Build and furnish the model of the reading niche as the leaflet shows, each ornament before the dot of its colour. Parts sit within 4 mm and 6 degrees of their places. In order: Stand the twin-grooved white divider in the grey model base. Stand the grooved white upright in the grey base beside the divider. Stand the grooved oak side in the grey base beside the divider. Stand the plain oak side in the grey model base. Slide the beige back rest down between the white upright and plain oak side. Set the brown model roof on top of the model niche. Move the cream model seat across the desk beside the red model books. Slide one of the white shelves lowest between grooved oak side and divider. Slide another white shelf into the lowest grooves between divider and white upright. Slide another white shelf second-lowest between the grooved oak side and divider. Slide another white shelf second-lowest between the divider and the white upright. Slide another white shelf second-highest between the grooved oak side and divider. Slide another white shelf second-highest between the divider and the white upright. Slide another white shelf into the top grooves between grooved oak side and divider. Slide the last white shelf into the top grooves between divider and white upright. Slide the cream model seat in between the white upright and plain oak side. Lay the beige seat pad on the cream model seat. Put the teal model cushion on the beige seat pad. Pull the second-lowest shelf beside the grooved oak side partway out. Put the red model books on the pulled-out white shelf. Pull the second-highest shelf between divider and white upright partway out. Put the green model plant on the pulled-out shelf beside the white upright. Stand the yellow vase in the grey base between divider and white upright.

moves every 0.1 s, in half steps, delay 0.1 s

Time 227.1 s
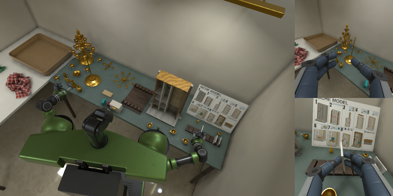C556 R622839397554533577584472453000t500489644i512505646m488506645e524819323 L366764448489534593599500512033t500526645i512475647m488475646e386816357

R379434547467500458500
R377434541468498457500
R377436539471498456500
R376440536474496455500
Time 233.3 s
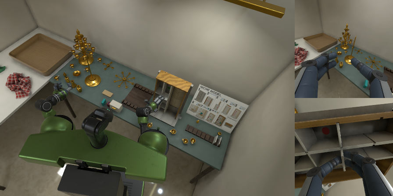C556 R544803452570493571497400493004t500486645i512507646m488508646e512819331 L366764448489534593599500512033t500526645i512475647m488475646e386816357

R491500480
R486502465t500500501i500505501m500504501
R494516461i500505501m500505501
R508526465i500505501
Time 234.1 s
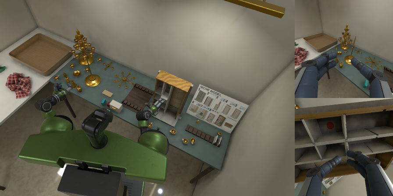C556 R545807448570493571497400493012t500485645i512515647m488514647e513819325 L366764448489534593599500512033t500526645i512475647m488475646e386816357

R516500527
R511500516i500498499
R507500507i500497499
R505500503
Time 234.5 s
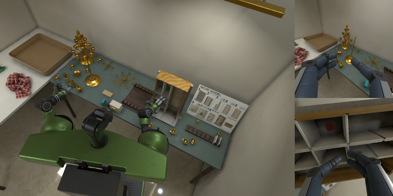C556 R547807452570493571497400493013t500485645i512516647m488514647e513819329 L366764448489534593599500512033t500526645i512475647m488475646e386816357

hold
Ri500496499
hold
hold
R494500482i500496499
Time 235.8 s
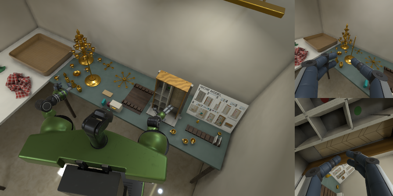C556 R565816435571504570524405482013t500484645i512514647m488514647e511819311 L366764448489534593599500512033t500526645i512475647m488475646e386816357

R610544430523502543500
R608544426523504543500
R607546423523504543500
R607546423524504541500
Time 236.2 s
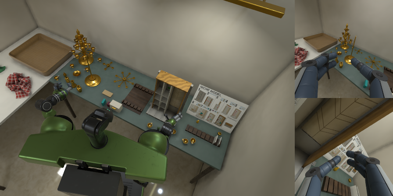C556 R581823425570512570543414472013t500484645i512514647m488514647e507819308 L366764448489534593599500512033t500526645i512475647m488475646e386816357

R607548423524504541500
R607548423526504542500
R609546424527504540500
R608546426527504540500
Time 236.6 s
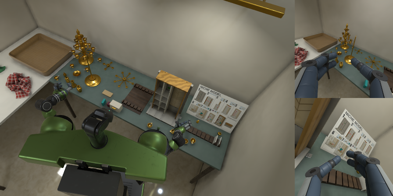C556 R599831413568519571561431460013t500484645i512514647m488514647e504819312 L366764448489534593599500512033t500526645i512475647m488475646e386816357

R609548427527504540500
R609548427527504540500
R609548427527504540500
R607548423526502538500
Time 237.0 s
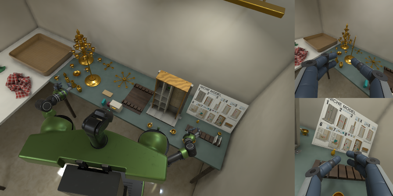C556 R617840401564524573574454450013t500484645i512514647m488514647e512820319 L366764448489534593599500512033t500526645i512475647m488475646e386816357

R605548422526502538500
R604546417527502540500
R601544414527504540500
R601544414527504540500
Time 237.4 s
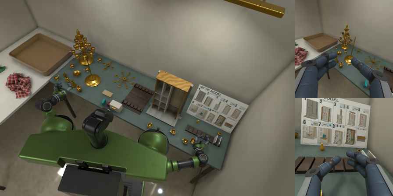C556 R636849387558526577581483444013t500484645i512514647m488514647e534817323 L366764448489534593599500512033t500526645i512475647m488475646e386816357

R598544420526504538500
R587538451520502532500
R574534487514502523500
R554524520
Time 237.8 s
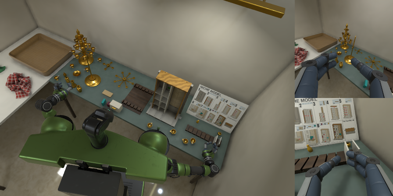C556 R650855378555526579582504442013t500484645i512514647m488514647e550812321 L367764448489534593599500512033t500526645i512475647m488475646e386816357

R535516534
R518510528
R507504519
R503500507
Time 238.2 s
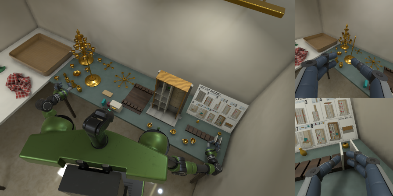C556 R656858383554527580581508442013t500484645i512514647m488514647e564805323 L367764448489534593599501512033t500526645i512475647m488475646e386816357

R502498504
R501500503
R499500502
hold
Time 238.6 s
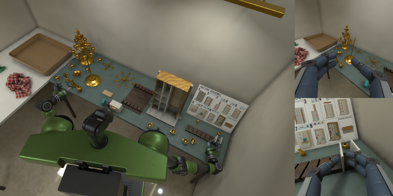C556 R657858383554527579581508442013t500484645i512514647m488514647e564805323 L367764448489534593599500512033t500526645i512475647m488475646e386816357

Ri500501500
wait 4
R497498498
hold
hold
hold
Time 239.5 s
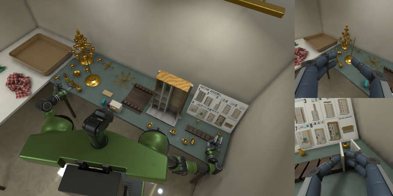C556 R656858383554527579581508442013t500484645i512515646m488514647e564805323 L367764448489534593599501512033t500526645i512475647m488475646e386816357

R498498499t500503500i500496500m500496500
Rt500504500i500495500m500495500
Rm500495500
Rt500504501i500495500m500495500
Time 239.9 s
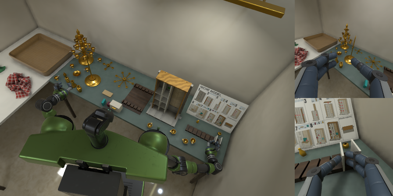C556 R656858383554527579581508442007t500487645i512511647m488511647e564805323 L367764448489534593599501512033t500526645i512475647m488475646e386816357

Rt500499500i500495500m500495500
Rt500499500i500495500m500495500
R499494497t500505498i500497499m500497499
R495478492t500515494i500492496m500492496
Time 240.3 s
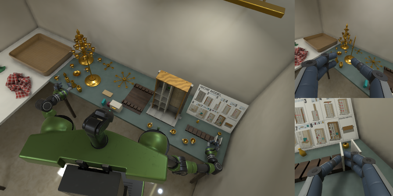C556 R656858383554527579581508442003t500487646i512507647m488507647e564805323 L367764448489534593599501512033t500526645i512475647m488475646e386816357

R489458488t500522489i500487492m500487492
R468436491494500494500t500523488i500483491m500484491
R444424503488500485500t500521489m500483491
R416426525480500476500
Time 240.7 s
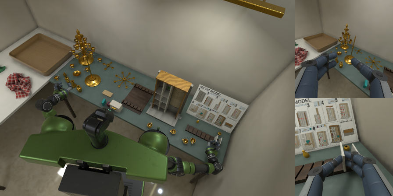C556 R653850382555528579581504442000t500491644i512507646m488507646e554810323 L367764448489534593599501512033t500526645i512475647m488475646e386816357

R396432546474500470500
R382438561472500466500
R377440565470500465500
R376440562470498465500
